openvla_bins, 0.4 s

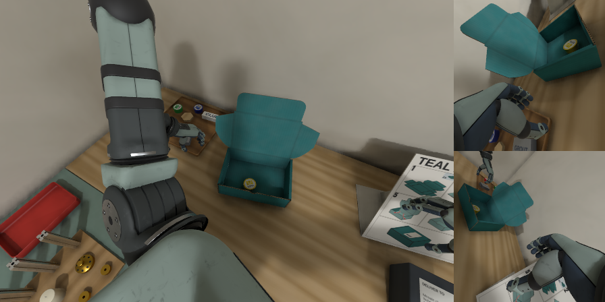R 403 156 386, -5 35 94, -20 -92 33, 66, tips 12 0 105, 18 79 106, 3 78 105, -11 79 103. L -124 -18 684, 2 59 81, -88 39 -27, 48, tips 13 -9 105, 17 -70 106, 3 -69 105, -10 -69 102. Base. Head 48 54. Camera 649, 0 -58 -81

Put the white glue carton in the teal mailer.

128 128 128 128 128 128 207 128 128 128 128 128 128 128 128 128 128 128 128 133 79 168 128 97 85 123 128 126 128 128 129 128 128 129 128 128 129 128 128 128 128 128 128
